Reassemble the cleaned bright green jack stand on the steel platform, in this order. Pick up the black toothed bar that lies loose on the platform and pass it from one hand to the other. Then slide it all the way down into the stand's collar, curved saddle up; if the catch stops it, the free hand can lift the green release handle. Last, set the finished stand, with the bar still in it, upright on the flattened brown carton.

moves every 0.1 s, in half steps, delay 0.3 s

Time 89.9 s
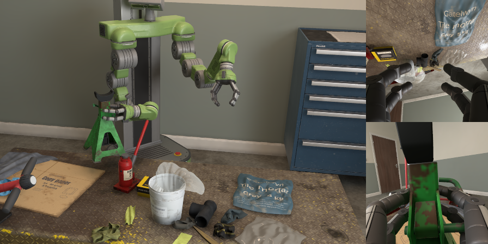C523 R409680701415486449448504585029t517476646i518521645m482524646r482478645e421710797 L550659689495585447594485468052t519534646i518466646m482467646r482534646e532657776

R455484466
R453484468
R455484468
R455482468
R454482470498500498500
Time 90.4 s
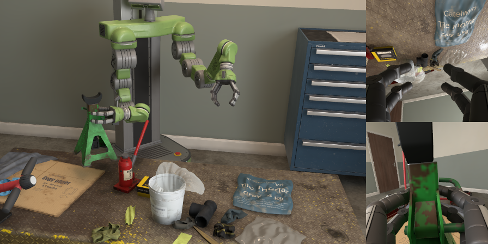C523 R397680690414488450449505586029t517476646i518521645m482524646r482478645e424710791 L550659689495585447594485468052t519534646i518466646m482467646r482534646e532657776

R454484470
R454486470
R454490472
R452492474
R450494475
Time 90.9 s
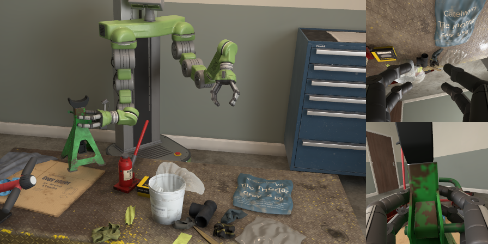C523 R384681680414488450449506586029t517476646i518521645m482524646r482478645e425710786 L550659689495585447594485468052t519534646i518466646m482467646r482534646e532657776

R451494477
R453496476
R453494476
R453494476
R455496476
